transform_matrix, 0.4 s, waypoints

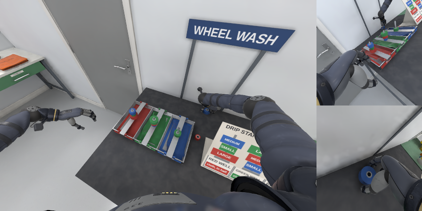R 601 -469 18, 11 0 -99, 1 -100 0, 66, tips 15 6 124, 24 87 125, 7 87 126, -10 41 66, -21 39 59. L 504 342 167, -10 -34 -93, -50 83 -25, 60, tips 15 -9 124, 21 -84 125, 4 -84 125, -13 -84 122, -27 -86 109. Base. Head -8 50. Camera 127 -11 714, 64 -9 -77, -14 -99 0
right matrix: 0.994 0.011 0.105 0.601 0.011 -1.000 0.001 -0.469 0.105 0.000 -0.994 0.018; gripper: 0.066; thumb: 0.015 0.006 0.124; index: 0.024 0.087 0.125; middle: 0.007 0.087 0.126; ring: -0.010 0.041 0.066; little: -0.021 0.039 0.059
left matrix: -0.858 -0.503 -0.103 0.504 -0.445 0.828 -0.342 0.342 0.258 -0.248 -0.934 0.167; gripper: 0.060; thumb: 0.015 -0.009 0.124; index: 0.021 -0.084 0.125; middle: 0.004 -0.084 0.125; ring: -0.013 -0.084 0.122; little: -0.027 -0.086 0.109
base: 0.000 0.000 0.000
head: -0.138 0.873

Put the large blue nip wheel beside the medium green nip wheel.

right matrix: 0.994 0.010 0.107 0.601 0.010 -1.000 0.003 -0.469 0.107 -0.002 -0.994 0.018; gripper: 0.052; thumb: 0.015 0.013 0.124; index: 0.024 0.078 0.125; middle: 0.007 0.078 0.126; ring: -0.010 0.041 0.065
